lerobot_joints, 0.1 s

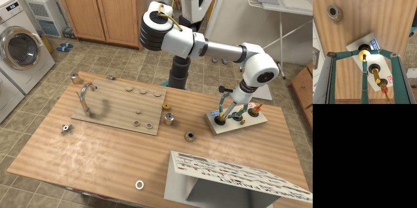R joints 82 49 -94 104 82 -82 -48, 573 -243 80, -1 -1 -100, -25 97 0, 32, tips 0 -25 198, 21 11 199, -16 9 198. Torso joints 427. Base. Camera 699 -757 698, -47 36 -81, 56 83 5
{"j1.pos": 81.7, "j2.pos": 49.3, "j3.pos": -93.9, "j4.pos": 104.5, "j5.pos": 81.7, "j6.pos": -81.9, "j7.pos": -48.3, "grip.pos": 18, "thumb_x.pos": 0.0, "thumb_y.pos": -24.8, "thumb_z.pos": 198.5, "index_x.pos": 20.6, "index_y.pos": 11.2, "index_z.pos": 198.7, "middle_x.pos": -16.5, "middle_y.pos": 9.3, "middle_z.pos": 198.4, "t1.pos": 427.3, "forward.pos": 0.0, "left.pos": 0.0, "turn_left.pos": 0.0}

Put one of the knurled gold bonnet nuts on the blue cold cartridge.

{"j1.pos": 80.7, "j2.pos": 49.7, "j3.pos": -92.7, "j4.pos": 104.3, "j5.pos": 81.5, "j6.pos": -82.1, "j7.pos": -12.0, "grip.pos": 10, "thumb_x.pos": 0.0, "thumb_y.pos": 2.3, "thumb_z.pos": 189.5, "index_x.pos": -12.4, "index_y.pos": -12.3, "index_z.pos": 182.1, "middle_x.pos": 10.9, "middle_y.pos": -8.5, "middle_z.pos": 186.3, "t1.pos": 426.5, "forward.pos": 0.0, "left.pos": -0.1, "turn_left.pos": 0.0}
